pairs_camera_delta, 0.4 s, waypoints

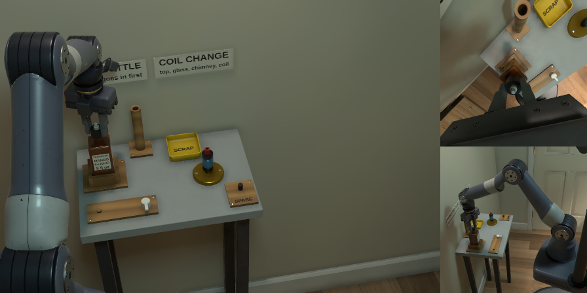R -296 -41 1677, 2 74 67, 96 17 -21, 30. Base. Camera 1245, -2 -74 -67

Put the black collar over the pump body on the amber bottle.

position x=+0 y=+3 z=+3 rotation rx=+0.0 ry=+0.1 rz=-0.1 grip=-7 | base forward=+0 left=+0 turn_left=+0.0
